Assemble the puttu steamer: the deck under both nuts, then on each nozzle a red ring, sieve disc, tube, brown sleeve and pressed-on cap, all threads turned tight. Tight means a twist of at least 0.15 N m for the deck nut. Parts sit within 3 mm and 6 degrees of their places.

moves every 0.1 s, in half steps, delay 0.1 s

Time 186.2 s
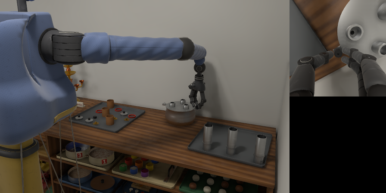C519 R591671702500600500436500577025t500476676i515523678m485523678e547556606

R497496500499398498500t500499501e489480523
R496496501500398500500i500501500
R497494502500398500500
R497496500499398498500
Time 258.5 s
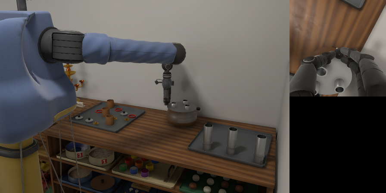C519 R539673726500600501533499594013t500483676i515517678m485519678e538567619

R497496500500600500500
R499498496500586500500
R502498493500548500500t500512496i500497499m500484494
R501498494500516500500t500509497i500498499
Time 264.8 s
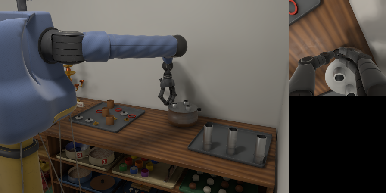C519 R540673725501600502593498537012t500479675i515513677m485514677e540557619

hold
hold
hold
R496494498t500513495i500489496m500488496
R496492498501494502500t500499500i500499500m500499500
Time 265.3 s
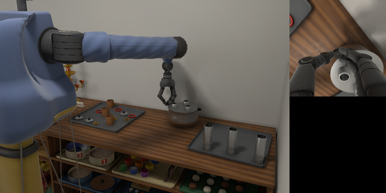C519 R540673725501600502595498530012t500479675i515513678m485514677e540558619

R496490498500458500500t500498500i500501500m500501500
R498490497499420498500t500498500i500502500m500503500e495478511
R498490497499402498500t500498500i500503499m500504500e495472514
R498490497499400498500t500498500e494474509
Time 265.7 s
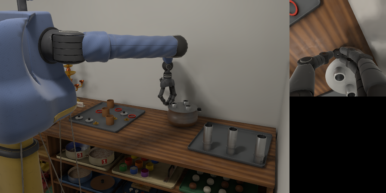C519 R540672724501600502577498564018t500476675i515516679m485517678e540553619

R499492498499398498500t500499500e493478515
R500492497499398498500t500501500i500503500m500503500e493476515
R502494499500398497500i500506500m500504499e495476514
R502494499500400497500t500501501m500504500
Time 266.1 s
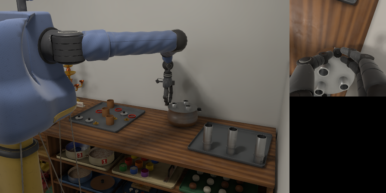C519 R541671724500600502512498599022t500475675i515519678m485520678e539547620

R499496498500412497500t500499501i500504500m500503500
R497496500499448498500
R497496500
hold
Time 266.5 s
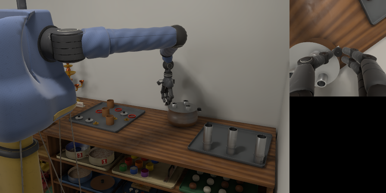C519 R541671724500600502462499592026t500475676i515523678m485523678e539544622

hold
hold
R496504498t500504500i500496500m500496500
R495510496
R495508496t500504500i500496500m500496500
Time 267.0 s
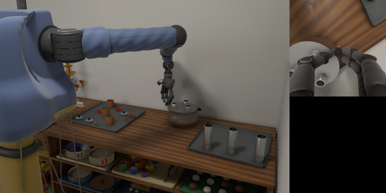C519 R541673724500600502462499593021t500477676i515521678m485521678e539545622

Rt500504500i500496500m500495500
R496498498t500499500i500495500
Ri500501500m500495500
R496498498500502500500t500505499i500496499m500496499
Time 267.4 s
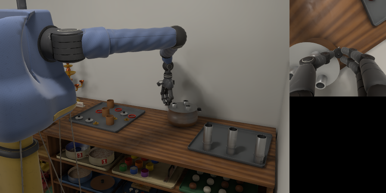C519 R541673724501600502462499593017t500478676i515519678m485518678e539545622

R498498497500506500500t500517493i500489495m500489495
R498498497500528500500t500528487i500480491m500481491
R496498498501548502500t500529486i500478491m500478490
R496496498501538502500i500479491m500477490
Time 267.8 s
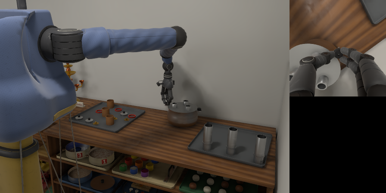C519 R541673724500600501481499598012t500482675i515516677m485517677e539547621

R497496500t500527487
Rt500526487
hold
R497496500500506500500
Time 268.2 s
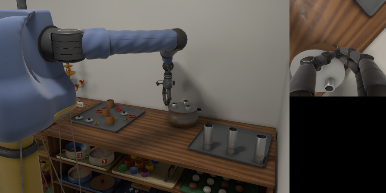C519 R540673724500600502487498599012t500482675i515516677m485517677e539548620

R497496500500542500500e495512504
R494496499501580502500
R494496499501598502500
R496496501501596502500e497530500
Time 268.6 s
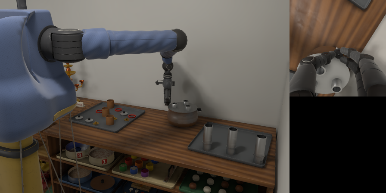C519 R540673724501600502534498594012t500482675i515516677m485517677e540552619

R497496500501560502500
R497496500500522500500
hold
hold
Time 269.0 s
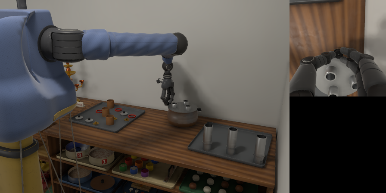C519 R540673724501600502559498581012t500482675i515516677m485517677e540553619

R497496500501532502500
R497496500501568502500
R497496500501582502500
R497496500501578502500e496522508
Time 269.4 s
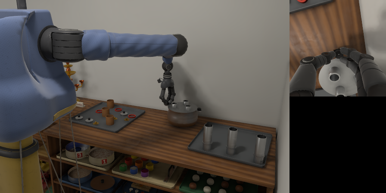C519 R540673724501600502585498552012t500482675i515516677m485517677e540557618

R497498500501550502500
hold
hold
hold
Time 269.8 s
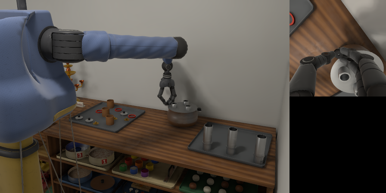C519 R540673724501600502595498533012t500482675i515516677m485517677e540558618

R499494498t500514494i500490496m500488495
R499494498500494500500t500501500i500499500m500499500
R498492497500460500500t500499500i500501500m500501500
R499490496499422498500t500498500i500503500m500503500
R499490496499402498500t500497499i500503499m500504499e495476511
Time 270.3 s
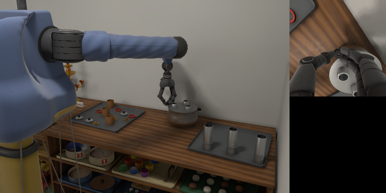C519 R540673724501600502586498551016t500479676i515519678m485518678e540556618

R499490498499400498500m500503500e493470515
R497490500500400497500t500499499e495470514
R497494500500400497500t500500501i500502500m500502500
R499492498499400498500t500499501i500502501
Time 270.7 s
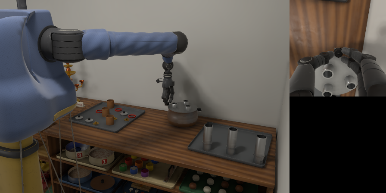C519 R540672724500600502520498598021t500477675i515521677m485521677e540549619

R500496497498400497500t500498501i500503501m500502500
R500494500500412497500m500502501e493476515
R499496498499450498500t500498501
hold
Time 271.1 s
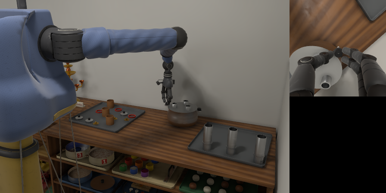C519 R541671724500600502463499593026t500476676i515523678m485524678e539544621

R496498498500498500500
hold
hold
R497504500t500506500i500496500m500495500
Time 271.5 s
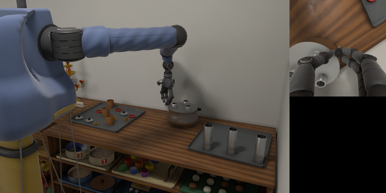C519 R541671724500600502462499592027t500475677i515524678m485524678e539544621

R497510500
R496508498500502500500t500506500i500496500m500495500
Rt500506500i500496500m500495500
Rt500501500i500495500m500499500
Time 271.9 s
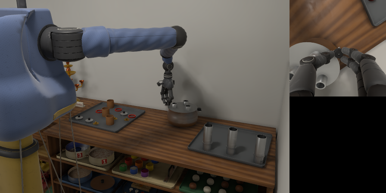C519 R541673724500600502462499593018t500480677i515520678m485520678e539545621

Rt500511496i500492498m500491497
R496502501t500521490i500484494m500483493
R496500501500506500500t500530484i500478490m500476489
R494500499500524500500
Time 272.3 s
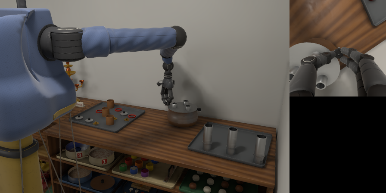C519 R541673724500600501466499594012t500483676i515517677m485518678e539545622

R494498499503540500500t500529485i500479491m500476490
R494498499503536500500
R496498498500522500500
hold
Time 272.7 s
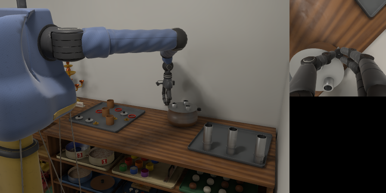C519 R540673724501600502486498599012t500483676i515517677m485518678e539548620

hold
R494498499501540502500e498514504
R494498499501578502500
R494498499501594502500
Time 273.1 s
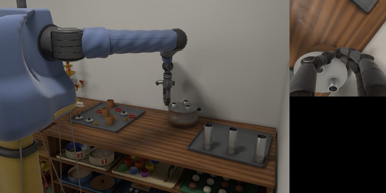C519 R540673724501600502515498599012t500483676i515517677m485518678e540550620

R496498498501588502500
R497498500501556502500e497518502
hold
hold
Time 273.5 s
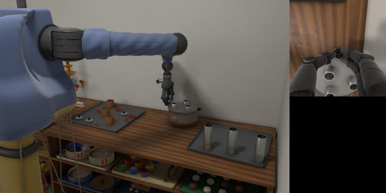C519 R540673724501600502554498584012t500483676i515517677m485518678e540553619

hold
R499498498500536503500
R497498500500574503500
R497498500501592502500e496528505
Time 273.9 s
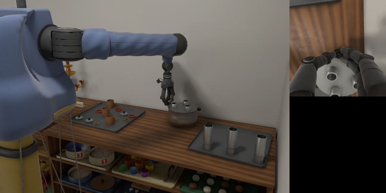C519 R540673724501600502579498561012t500483676i515517677m485518678e540556619

R498498497501586502500
R498498497501554502500
hold
hold
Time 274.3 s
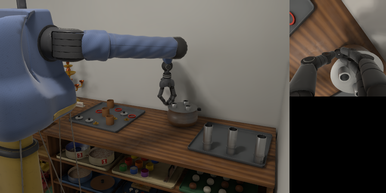C519 R539673724501600502595498532012t500483676i515517677m485518678e540558618

hold
R499496498t500515494i500489496m500487496
R499496498500494500500t500499500i500499500m500499500
R499494498500460500500t500499500i500501500m500501500
R498492497499422498500t500498500i500503500m500503500e496482508
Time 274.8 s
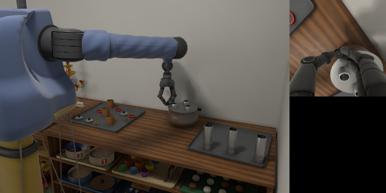C519 R540673724501600502586499550016t500480676i515519678m485519678e540558618

R498492497499404498500t500498500i500504500m500504500e495474514
R499492498499400498500t500497500m500504500e494474509
R499492498499400498500t500498499m500503500e494480509
R499490498500400497500t500498500i500501500e497476512
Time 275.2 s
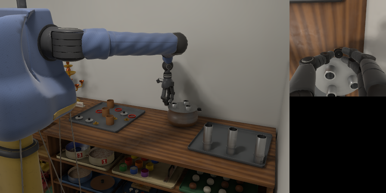C519 R540672724500600502530498595023t500477676i515522678m485523678e540551619

R499494498500400497500t500498500i500502500e495474514
R499494498499400498500
R499496498498412497500t500498500
R499496498499450498500
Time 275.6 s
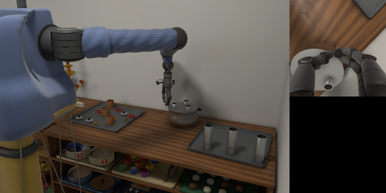C519 R540672724500600501469499595025t500476676i515524678m485524678e539545621

R499496498500484500500
hold
hold
hold
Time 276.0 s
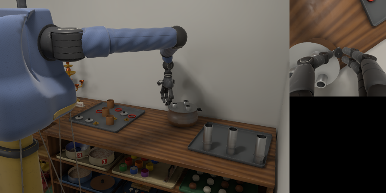C519 R541672723500600501463499593026t500475676i515524678m485524678e539545621

R497504500t500504500i500495500m500495500
R500508500
R500506500m500495500
R499500498t500504500i500495500m500495500
Ri500501500m500495500
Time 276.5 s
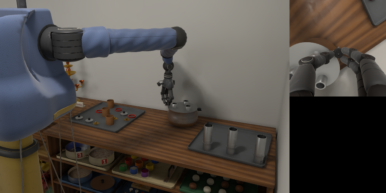C519 R541673724500600501463499593017t500479676i515520678m485518678e539546621

R499500498502502499500t500504501m500499500
Rt500509497i500491497m500492497
R497500500500504500500t500519491i500481493m500484493
R497500500500514500500t500527485i500474489m500477489
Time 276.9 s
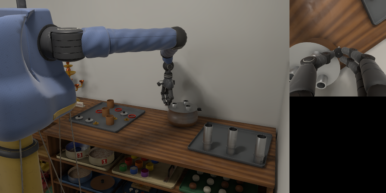C519 R541673724500600501466499594013t500482676i515519678m485515677e539546621

R496500498500524500500m500479491
R496498498500532500500t500527486i500475489
R496498498500532500500e496514505
R496498498500520500500
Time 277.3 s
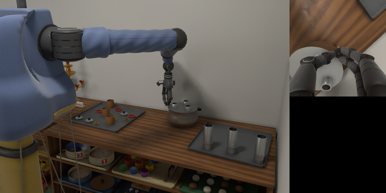C519 R541673724501600501486499599011t500482675i515518678m485514677e539548621

R497498500500508500500
hold
hold
R494498499501538502500
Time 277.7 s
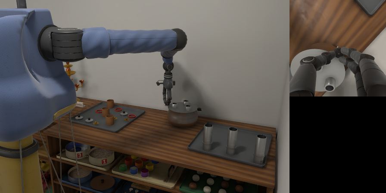C519 R541673724500600501491499600011t500482675i515518678m485514677e539548621

R494498499501578502500e499528498
R494498499501594502500
R496498501501588502500
R496498501501556502500
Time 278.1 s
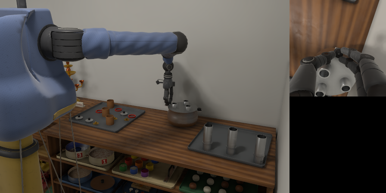C519 R541673723500600502546498589011t500482675i515518678m485513677e540553619

R496498501500522500500e494506509
hold
hold
R496498501500538500500
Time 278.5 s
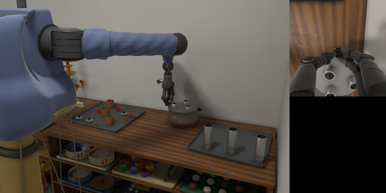C519 R541673724501600502554498584011t500482675i515518678m485513677e540553619

R496498501501576502500
R496498501501592502500e495528504
R497498500500586503500
R497498500501554502500
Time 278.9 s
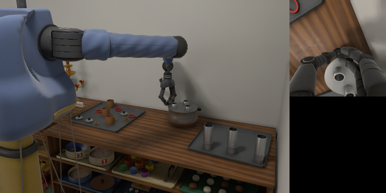C519 R540673724501600502592499539011t500482675i515518678m485513677e540558618

R497498500500520500500
R498498497500504500500
hold
hold
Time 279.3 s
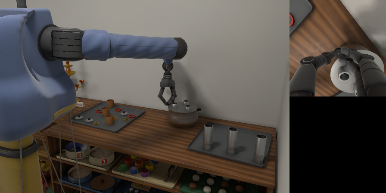C519 R540673724501600502595499531011t500482675i515518678m485513677e540559618

R496496498t500521491i500480493m500486495
R497494500500494500500t500507497i500493498m500495498
R497492500499460498500t500499500i500501500m500501500
R498492497499422498500t500498500i500502500m500502500e496480508
